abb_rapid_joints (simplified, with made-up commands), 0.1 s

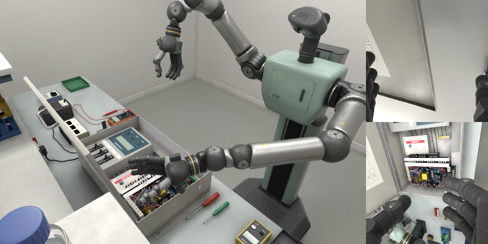R joints 158 36 -135 84 -76 41 -49, 587 -312 466, 37 11 -92, -93 3 -37, 41, tips 0 -31 145, 23 29 147, 0 29 147, -23 29 147. L joints 89 14 -92 55 -3 -18 -6, 924 -11 340, 92 -39 -9, 40 91 13, 126, tips 0 76 145, 23 -74 147, 0 -74 147, -23 -74 147. Torso joints 670. Camera 1138 431 874, -54 -62 -57, -75 66 -1
T_ROB_R: MoveAbsJ [158.0,36.3,-134.6,84.0,-76.4,41.5,-49.2], v10, fine, tool0;
T_ROB_R: g_MoveTo 41.4;
T_ROB_R: Set_thumb [0.0,-30.6,144.9];
T_ROB_R: Set_index [23.0,29.0,147.0];
T_ROB_R: Set_middle [0.0,28.5,147.0];
T_ROB_R: Set_ring [-23.0,28.5,146.9];
T_ROB_L: MoveAbsJ [89.1,14.4,-91.7,55.2,-3.0,-17.5,-5.8], v10, fine, tool0;
T_ROB_L: g_MoveTo 126.1;
T_ROB_L: Set_thumb [0.0,75.9,145.4];
T_ROB_L: Set_index [23.0,-73.8,146.7];
T_ROB_L: Set_middle [0.0,-73.9,146.9];
T_ROB_L: Set_ring [-23.0,-73.7,146.7];
Set_torso [670.1];

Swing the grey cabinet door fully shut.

T_ROB_R: MoveAbsJ [159.6,37.0,-135.2,84.3,-76.4,40.9,-49.5], v150, fine, tool0;
T_ROB_R: g_MoveTo 42.0;
T_ROB_R: Set_thumb [0.0,-31.1,145.0];
T_ROB_R: Set_index [23.0,28.7,147.3];
T_ROB_R: Set_middle [0.0,28.7,147.0];
T_ROB_R: Set_ring [-23.0,27.8,146.8];
T_ROB_L: MoveAbsJ [89.0,11.7,-91.7,51.0,-3.0,-16.4,-6.0], v200, fine, tool0;
T_ROB_L: Set_thumb [0.0,74.9,145.5];
T_ROB_L: Set_index [23.0,-73.4,147.0];
T_ROB_L: Set_middle [0.0,-73.6,147.2];
T_ROB_L: Set_ring [-23.0,-73.6,147.1];
Set_torso [671.6];
